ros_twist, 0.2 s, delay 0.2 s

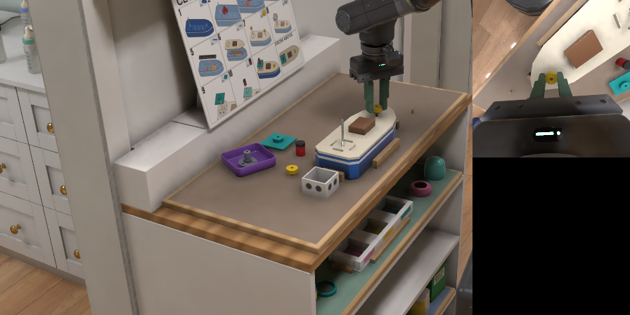R 444 -274 100, 0 0 -100, 70 71 0, 23. Base. Camera -49 1303 857, 43 -77 -47, -89 -44 -8

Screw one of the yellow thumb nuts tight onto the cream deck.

twist: {linear: {x: 0.000, y: 0.000, z: 0.000}, angular: {x: 0.00, y: 0.00, z: 0.00}}
gripper: {position: 0.000}
cmd_vel: {linear: {x: 0.000, y: 0.000}, angular: {z: 0.00}}
